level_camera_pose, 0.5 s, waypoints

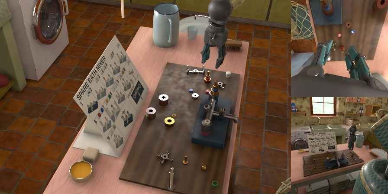R 276 896 1270, 0 100 0, -82 0 57, 51. Base. Camera 1925, 0 65 76, 100 0 0
R569724567500600500418500557051 B500500500

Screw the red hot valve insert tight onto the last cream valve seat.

R569732577500600499403500474051 B500500501
